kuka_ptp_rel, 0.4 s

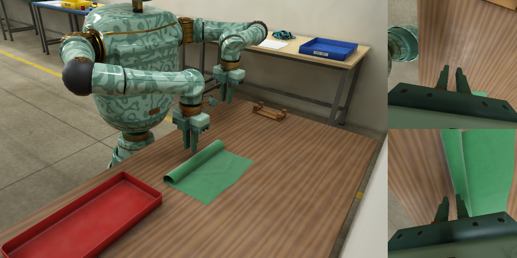R joints 102 31 -101 100 -119 96 -55, 491 -122 55, 2 0 -100, 100 9 2, 18. L joints 101 41 -88 120 130 -112 31, 413 147 114, 0 0 -100, 100 9 0, 18. Torso joints 301. Base. Camera 1047 -684 571, -60 62 -50, 71 70 2

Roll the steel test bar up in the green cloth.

R: PTP_REL {A1 -3.13, A2 1.79, A3 -1.58, A4 6.28, A5 -5.81, A6 -3.64, A7 7.35}
L: PTP_REL {A1 -0.08, A2 0.05, A3 0.03, A4 -0.13, A5 -0.03, A6 -0.01, A7 -0.17}
